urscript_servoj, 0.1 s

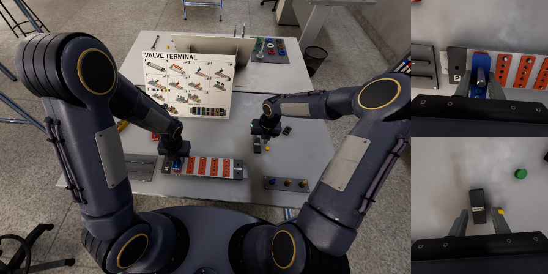R joints 8 48 12 96 -42 45 32, 497 -192 46, 0 0 -100, 0 -100 0, 43. L joints -25 36 -19 125 -21 25 29, 358 151 66, 0 0 -100, 0 -100 0, 30. Torso joints 556. Base. Head 6 57. Camera 43 7 736, 54 5 -84, 10 -100 0
servoj([0.1371, 0.8309, 0.2013, 1.6756, -0.7344, 0.7904, 0.5654]) # right
rq_move(155) # right
servoj([-0.4428, 0.6289, -0.3327, 2.1856, -0.3608, 0.4346, 0.5024]) # left
rq_move(186) # left
set_torso([0.556])
set_base([0.000, 0.000, 0.0000])
set_head([0.0977, 0.9900])

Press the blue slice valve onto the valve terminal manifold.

servoj([-0.4452, 0.6280, -0.3323, 2.1864, -0.3619, 0.4353, 0.5020]) # left
rq_move(255) # left
set_base([0.000, 0.000, -0.0001])
